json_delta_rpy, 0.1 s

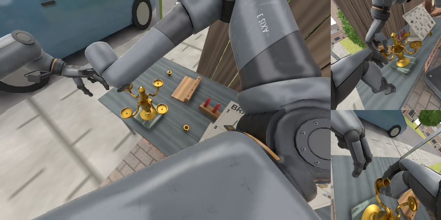R 540 1 208, -3 -3 -100, 95 -32 -2, 20, tips 17 29 123, 25 65 125, 6 65 124, -14 43 57. L 553 129 204, -26 -19 -95, 0 98 -20, 67, tips 17 -5 124, 27 -88 125, 6 -88 125, -13 -41 67. Base. Head -23 59. Camera 113 -26 600, 47 -20 -86, -39 -92 0

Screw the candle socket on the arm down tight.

{"right": {"rotation": {"roll": 0.0, "pitch": -0.2, "yaw": -10.0}, "grip": 0.06}}
